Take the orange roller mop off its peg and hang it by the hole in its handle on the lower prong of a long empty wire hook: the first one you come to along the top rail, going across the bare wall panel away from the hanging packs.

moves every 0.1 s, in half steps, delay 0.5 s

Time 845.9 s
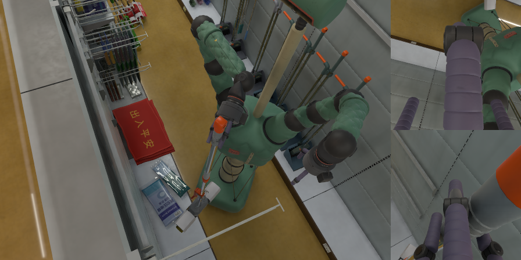C562 R529720353464534413442419492044e516711486 L601723330500600500407500536102e647704392

R603492412502452496500
R593490415500454494500
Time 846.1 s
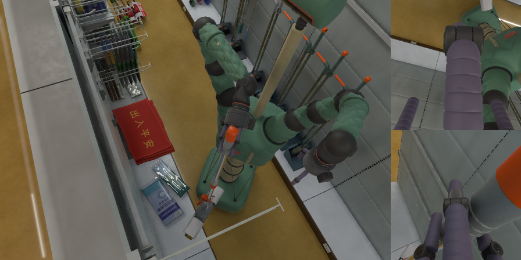C562 R539720345477534409443419484044e517709482 L601723330500600500407500536102e647704392

R576488426498458494500
R560488435498462494500
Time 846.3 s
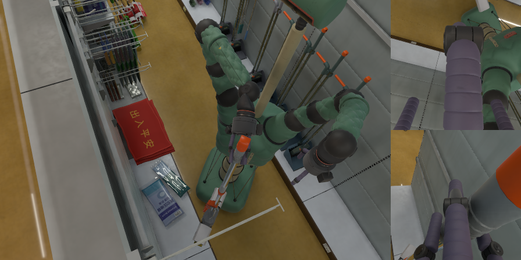C562 R548720338490535407446419476044e520706476 L601723330500600500407500536102e647704392

R549488441498464494500
R541488448500466494500
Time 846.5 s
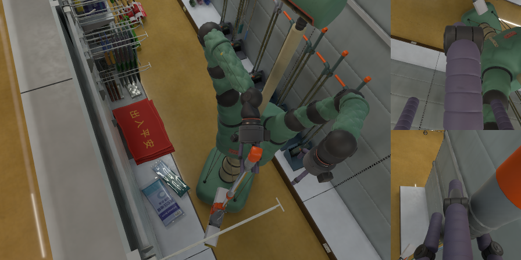C562 R557721330503538407449421466044e522704469 L601723330500600500407500536102e647704392

R537490450502466494500
R535488452500464494500
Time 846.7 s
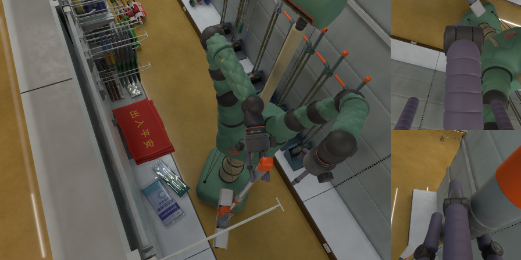C562 R565721323516538409452422459044e525703463 L602723330500600500407500536102e647704392

R531490454500464494500
R528490458498466492500
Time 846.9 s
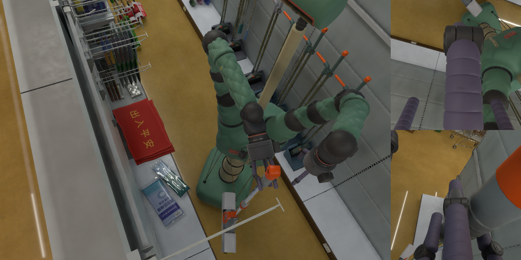C562 R570721318526538411456423455044e526702457 L602723330500600500407500536102e647704392

R522488467496470492500
R517490475498474494500
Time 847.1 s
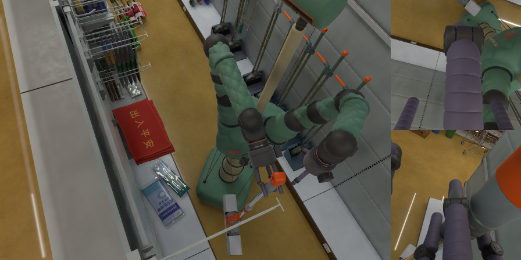C562 R573721313535538414460423450044e527701451 L602723330500600500407500536102e647704393

R511490485500480496500
R508494492502486498500
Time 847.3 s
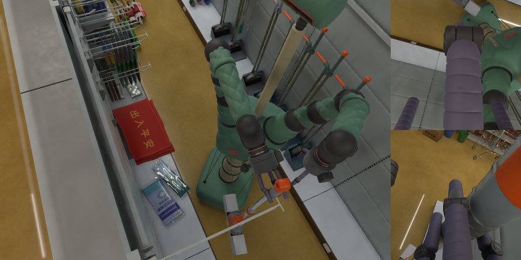C562 R576721309544539419464425445044e528702445 L602723330500600500407500536102e647704393

R504494498504492498500
hold
